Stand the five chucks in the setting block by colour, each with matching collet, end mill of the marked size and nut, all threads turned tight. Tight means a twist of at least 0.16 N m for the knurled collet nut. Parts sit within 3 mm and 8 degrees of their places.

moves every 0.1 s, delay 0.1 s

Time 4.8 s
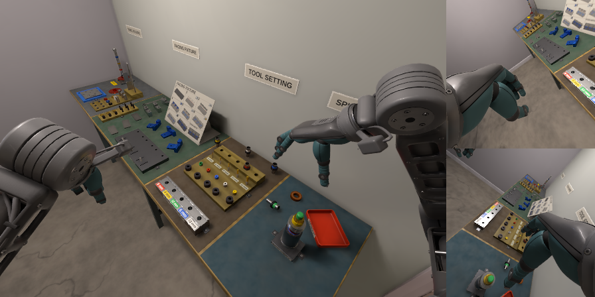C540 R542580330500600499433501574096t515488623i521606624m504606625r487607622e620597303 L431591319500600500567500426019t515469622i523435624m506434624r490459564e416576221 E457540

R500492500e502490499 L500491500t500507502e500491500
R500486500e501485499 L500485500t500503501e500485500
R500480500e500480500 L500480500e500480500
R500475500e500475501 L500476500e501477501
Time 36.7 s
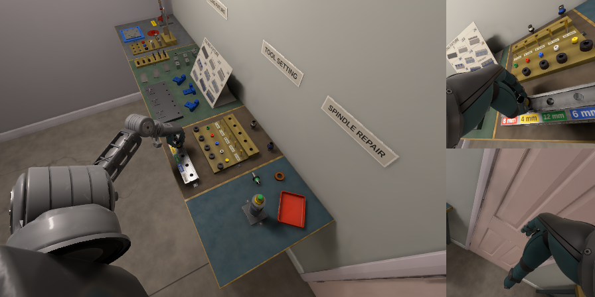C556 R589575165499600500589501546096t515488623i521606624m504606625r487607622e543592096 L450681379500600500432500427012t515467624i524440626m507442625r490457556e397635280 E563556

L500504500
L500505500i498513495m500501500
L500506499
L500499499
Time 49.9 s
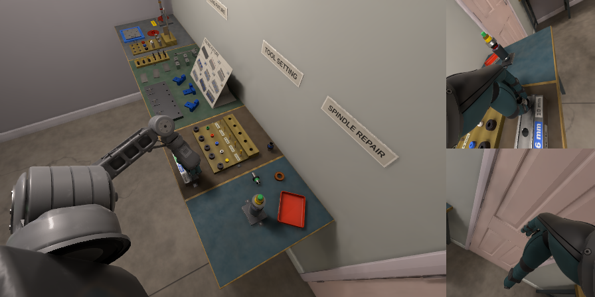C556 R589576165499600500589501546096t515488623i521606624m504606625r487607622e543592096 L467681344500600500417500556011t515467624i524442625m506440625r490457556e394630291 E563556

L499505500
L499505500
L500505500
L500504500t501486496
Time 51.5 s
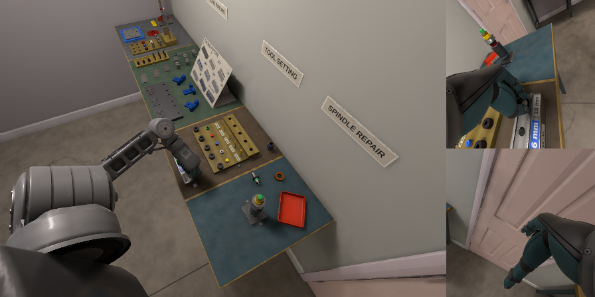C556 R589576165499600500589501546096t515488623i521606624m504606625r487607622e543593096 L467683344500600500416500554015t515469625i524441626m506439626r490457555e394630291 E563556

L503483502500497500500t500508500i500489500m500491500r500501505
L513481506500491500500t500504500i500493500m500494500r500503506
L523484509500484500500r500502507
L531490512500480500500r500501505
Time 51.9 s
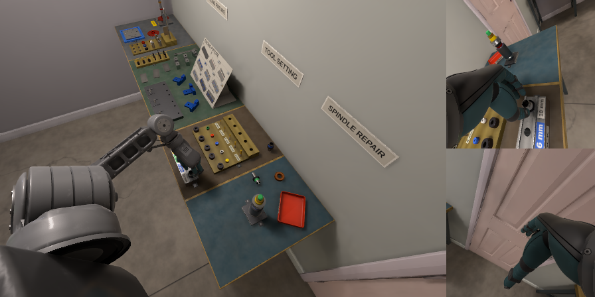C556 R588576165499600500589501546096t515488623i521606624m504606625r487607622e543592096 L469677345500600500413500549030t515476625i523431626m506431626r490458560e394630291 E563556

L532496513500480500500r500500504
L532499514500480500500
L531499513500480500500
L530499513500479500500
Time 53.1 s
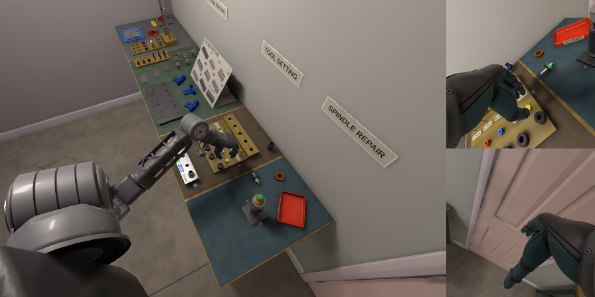C556 R589576165499600500589501546096t515488623i521606624m504606625r487607622e543593096 L505674361500600500406500465030t515476624i523431626m506430626r490460566e422645293 E563556

L526500511500480500500
L526499511500480500500
L527500511500480500500
L528500511501480500500e529503504
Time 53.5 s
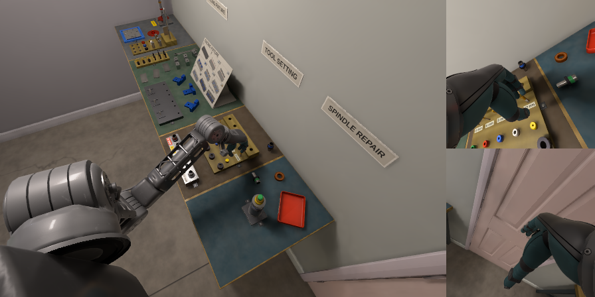C556 R589576165499600500589501546096t515488623i521606624m504606625r487607622e543593096 L516674365500600499420499440030t515476624i523431626m506430626r490460566e435648292 E563556

L527500511501480500500e527501507
L527500512501480500500e527500508
L528501511500480500500e527498512
L529503512500480500500e527495514
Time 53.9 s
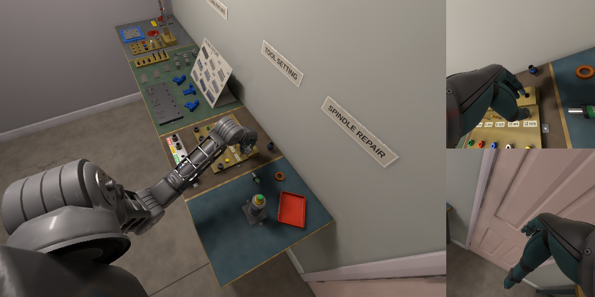C556 R589576165499600500589501546096t515488623i521606624m504606625r487607622e543593096 L527675370500600500440500420030t515476624i523431626m506430626r490460566e446648296 E563556

L529504513500479500500e527493517
L530505512500480500500e533493513
L531505513500480500500e534491513
L532506513500480499500e537487515
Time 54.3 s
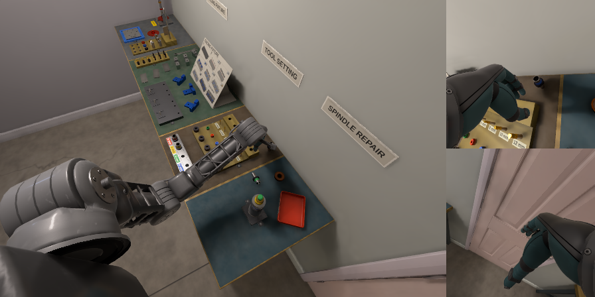C556 R589576165499600500589501546096t515488623i521606624m504606625r487607622e543593096 L539676375500600499465499406030t515476624i523431626m506430626r490460566e459645302 E563556

L532505514501480500500e538485514
L528504512501484500500e534485513
L523503509500488500500e526485513
L512502505500493500500e513490510
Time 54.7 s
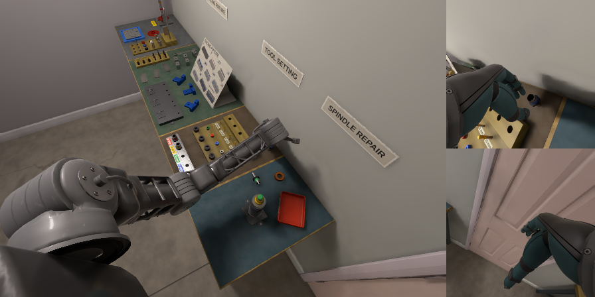C556 R589575165499600500589501546096t515488623i521606624m504606625r487607622e543592096 L551678380500600500489500401030t515476624i523431626m506430626r490460566e472639308 E563556

L505501502
hold
hold
hold
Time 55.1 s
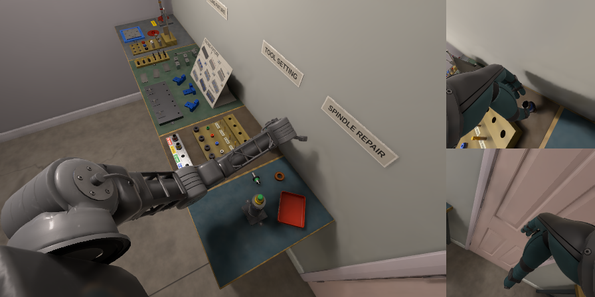C556 R589576165499600500589501546096t515488623i521606624m504606625r487607622e543592096 L553679381500600500493500400030t515476624i523431626m506430626r490460566e473638309 E563556

L499506499
L499512499
L499515499
L500512500t500495500i500506500m500506500
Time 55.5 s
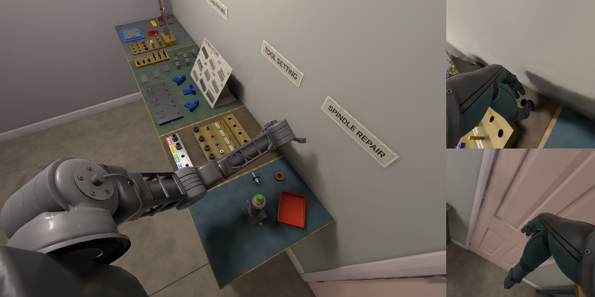C556 R589576165499600500589501546096t515488623i521606624m504606625r487607622e543593096 L553682381500600500493500400030t515476624i523431626m506430626r490460566e473638309 E563556

L500508500
Lt500495500i500506500m500506500
L500501500t500495500i500506500m500506500
Lt500496500i500506500m500506500
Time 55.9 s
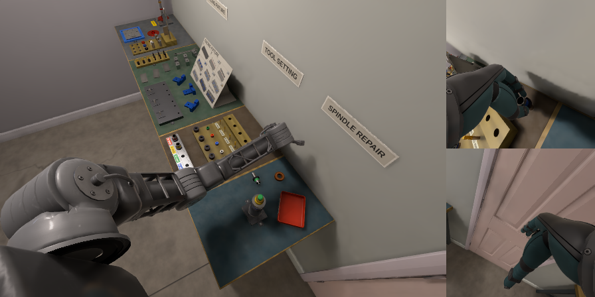C556 R589576165499600500589501546096t515488623i521606624m504606625r487607622e543592096 L553684381500600500493500400018t515470625i524438626m506437626r490460566e473638308 E563556

Lt500501500i500506500m500501500
Lt500498500i500503500m500503499
Lt500492498i500503499m500504498r500500499
Lt501486496i499504498m500507497r500500497
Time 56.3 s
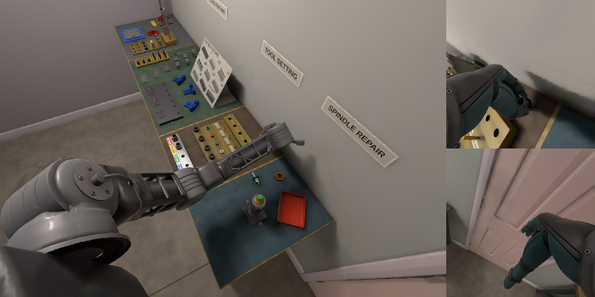C556 R589576165499600500589501546096t515488623i521606624m504606625r487607622e543592096 L553684381500600500493500400016t515471625i524442626m506439626r490460566e473638308 E563556

Lm500506497
L499496500t501487497i499505498m500508497r500500497
L498487499500501500500i499506498r500500497
L491478498500503500500t502489497i499508497
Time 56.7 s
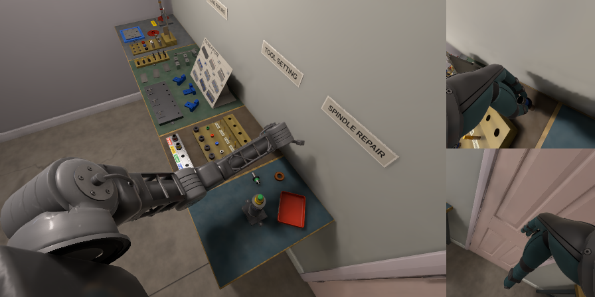C556 R589576165499600500589501546096t515488623i521606624m504606625r487607622e543592096 L553684381500600500493500400012t515468624i524441626m506442625r490460563e473638308 E563556

L481471495500506500500m500505498r500500497
L468470492500509500500t502488496i498508497r500499497
L458472489500512500500t502486496m500505498
L451478488500513500500t503485495i498509497m500506497r500499497
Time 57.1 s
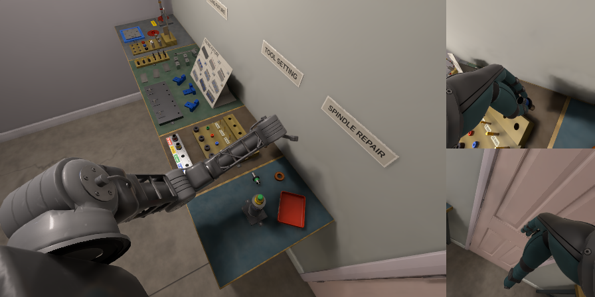C556 R589575165499600500589501546096t515488623i521606624m504606625r487607622e543593096 L541671378500600500481500402011t515468624i524441625m506442625r490459559e460643308 E563556

L448482487500513500500e442507496
L447487486500514500500r500499498
L446493486500515501500
L445499486499515501500
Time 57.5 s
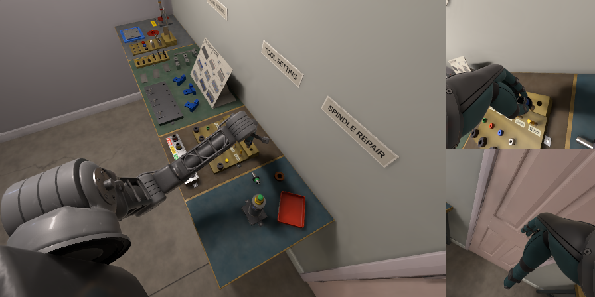C556 R589576165499600500589501546096t515488623i521606624m504606625r487607622e543593096 L520666372500600501462501407011t516468624i525441626m507442625r490458556e435644304 E563556

L445500486499515500500
L445501486500515500500
L446502485500514500500
L446502485500514500500
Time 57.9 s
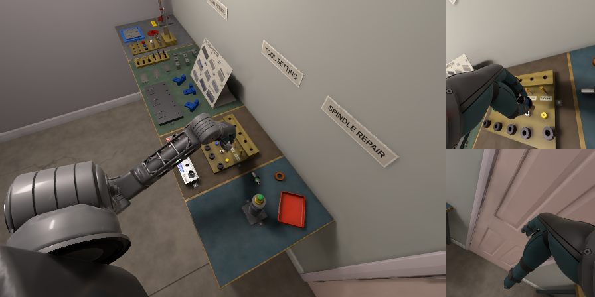C556 R589576165499600500589501546096t515488623i521606624m504606625r487607622e543593096 L498666366500600500444500417011t516468624i525441626m507442625r490458556e411640296 E563556

L446502486499514500500
L445502486500514501500
L446502486500513500500
L449504486500511500500
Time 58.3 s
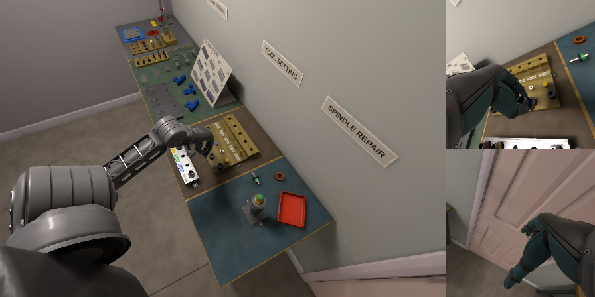C556 R589576165499600500589501546096t515488623i521606624m504606625r487607622e543593096 L476667359500600501429500430011t516468624i525441626m507442625r490458556e391629284 E563556

L455507488499510500500
L468511492499507500500m499505498r500499499
L481515496
L493514498500501500500
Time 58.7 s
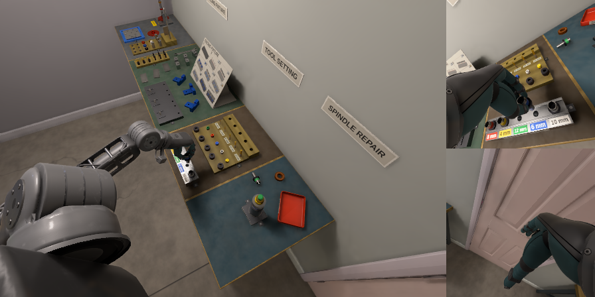C556 R589576165499600500589501546096t515488623i521606624m504606625r487607622e543593096 L463670356500600500423500437011t516468624i525441626m506442625r490457556e383621276 E563556

hold
L500502500
hold
hold
hold
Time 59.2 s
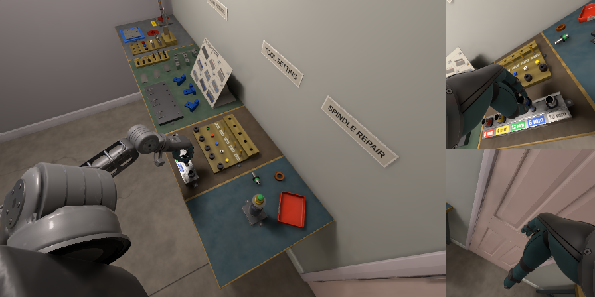C556 R589576165499600500589501546096t515488623i521606624m504606625r487607622e543593096 L462673356500600500422500437011t516467624i525441626m506442625r490457555e382621275 E563556

L500502501500497500500i497510496
L500504502500495500500
L500505502500495500500
L500505501500497500500
L500506500
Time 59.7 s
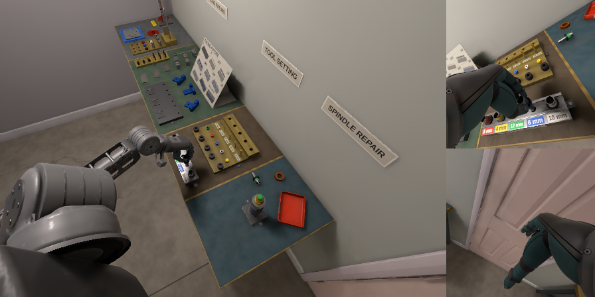C556 R589576165499600500589501546096t515488623i521606624m504606625r487607622e543593096 L462675356500600500426500433011t516468624i524441625m506442625r490457555e384623273 E563556

L500506500
L500506500
L500505500
L500505500
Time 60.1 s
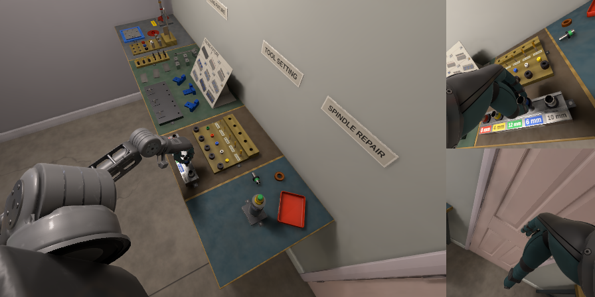C556 R589576165499600500589501546096t515488623i521606624m504606625r487607622e543593096 L462677356500600500426500433011t516468624i524441625m506442625r490457555e385623273 E563556

L500505500
L500506499
L500506499
L500505499m500504499
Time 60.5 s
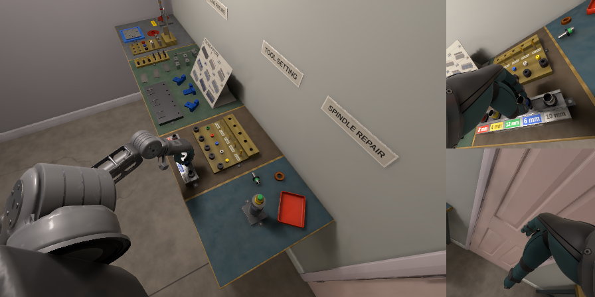C556 R589576165499600500589501546096t515488623i521606624m504606625r487607622e543593096 L462680356500600500426500433011t516468624i524441625m506442625r490457555e385624272 E563556

L499505500
L500505499
L500505500
L500504500
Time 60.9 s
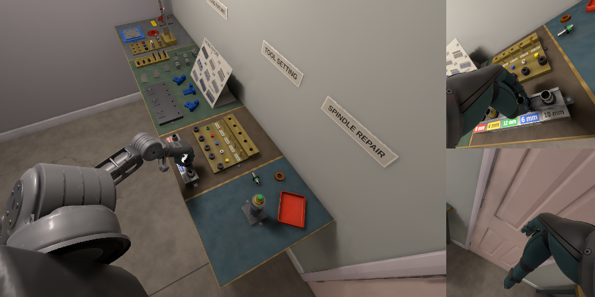C556 R589576165499600500589501546096t515488623i521606624m504606625r487607622e543593096 L462682356500600500426500433011t516468624i524441625m506442625r490457555e385624272 E563556

L500504500
L500504500
hold
hold
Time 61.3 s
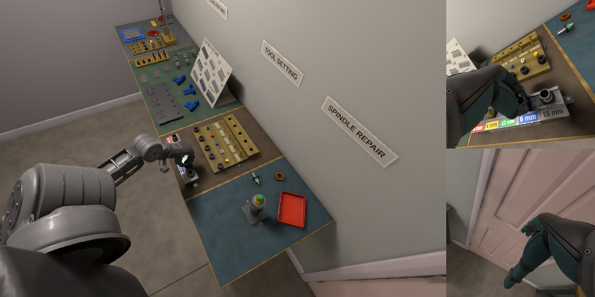C556 R589576165499600500589501546096t515488623i521606624m504606625r487607622e543593096 L462683356500600500426500433011t515468624i524441625m506443625r490457555e386625272 E563556

L500500500
hold
L500500500
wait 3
L500501499500499500500t501490497i499506498m500502499
L500500499500498500500t500498500i500502500m500501500
L500500499500498500500t500502500i500498500m500498500
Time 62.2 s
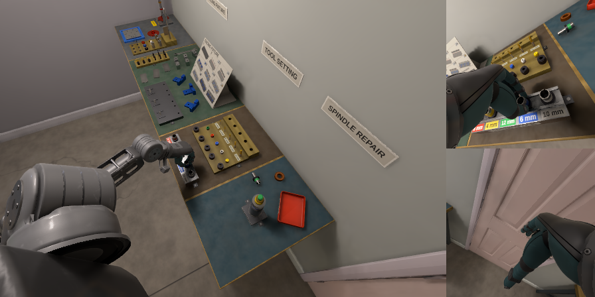C556 R589576165499600500589501546096t515488623i521606624m504606625r487607622e543593096 L462683356500600500427500432012t515468624i524441625m506443625r490457555e386625272 E563556

L500498500t500503500i500496500m500496500
L500493500t500506500i500493500m500491500r500501501
L500486500t500508500i500491500m500489500r500501505
L500479500t500504500i500494500m500492500r500503506
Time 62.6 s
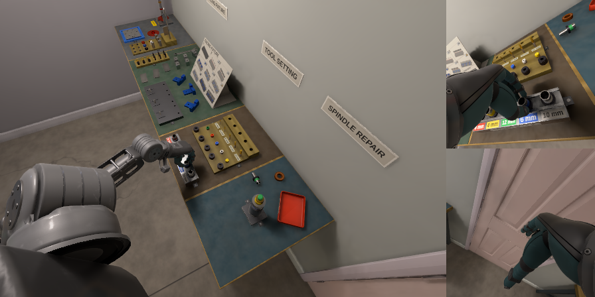C556 R589576165499600500589501546096t515488623i521606624m504606625r487607622e543593096 L462680355500600500428500431026t515475625i524434626m506434625r490458557e386625271 E563556

L500475500r500503507
L500477500t500499500r500501505
L499482500r500500504
L500490500
